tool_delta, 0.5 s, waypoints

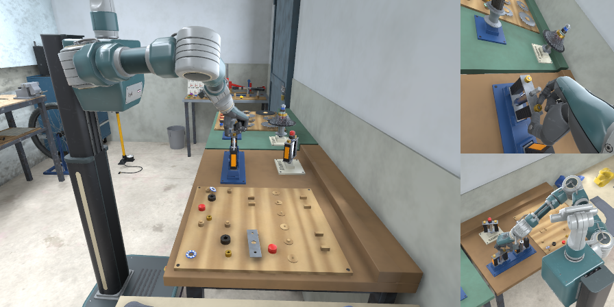R 18 336 987, 0 100 -1, 72 1 70, 6, tips 18 31 106, 18 62 108, 6 43 69, -10 40 61, -21 40 55. Base. Camera 440, 0 38 92, 100 -1 0

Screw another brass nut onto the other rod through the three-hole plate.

R499502499499501480499t500502500i500499500m500500504r500500504l500500504 B500500500
